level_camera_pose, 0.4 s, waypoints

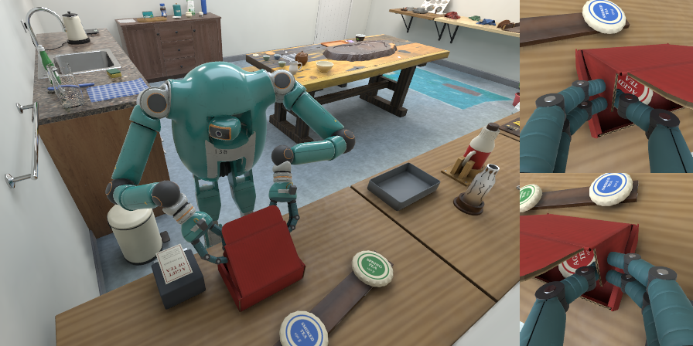R -85 677 482, 66 66 -36, -61 20 -77, 0, tips 0 -10 146, 12 8 146, -12 6 146. L 86 679 581, 1 66 -75, -96 -20 -19, 0, tips 0 10 145, 12 -8 146, -12 -5 146. Base. Camera 797, 1 62 79, 100 -2 0
R479669371566566464439520423000t500500500i500500500m500500500 L522670395501566425404480481000t500500500i500500500m500500500 B500500500

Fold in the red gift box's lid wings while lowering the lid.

R478671371566567467444515419000t500509495i500492497m500495498 L521671396498567426402484488000t500491496i500508497m500504499
